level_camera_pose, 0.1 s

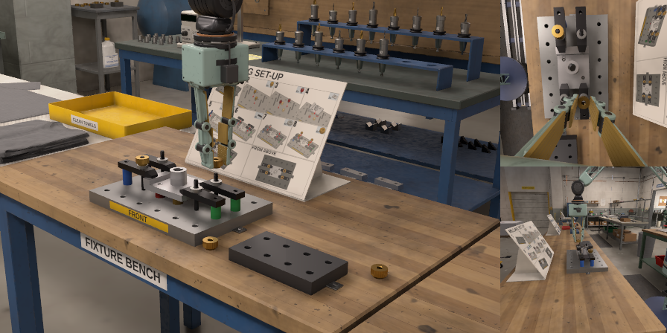R -71 445 1404, 0 100 0, 79 0 61, 30. Camera 1436, 0 32 95, 100 -1 0
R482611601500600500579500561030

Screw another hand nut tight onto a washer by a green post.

R482614601500600500579500561000
